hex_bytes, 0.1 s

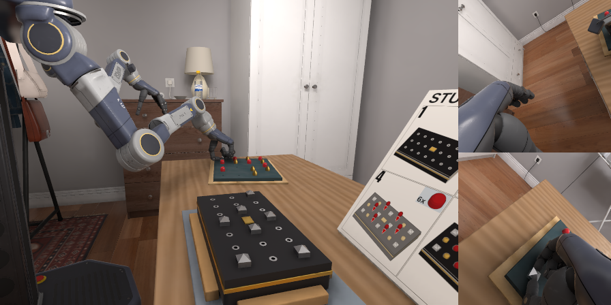R -25 237 951, 0 100 0, 94 0 35, 6, tips 17 31 106, 18 60 107, 6 43 73, -10 40 65, -21 39 59. L -335 54 1105, 1 100 -1, -85 0 -52, 96, tips 15 12 123, 21 -106 124, 4 -106 125, -13 -107 122, -28 -104 102. Base. Camera 248, 0 21 98, 100 0 0

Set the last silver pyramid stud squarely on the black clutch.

7FE8037D4800800800FFF80080F7FE800800800800800800800800800800800800800800800800800800000800800800800800800800800800800800800800800800800800800
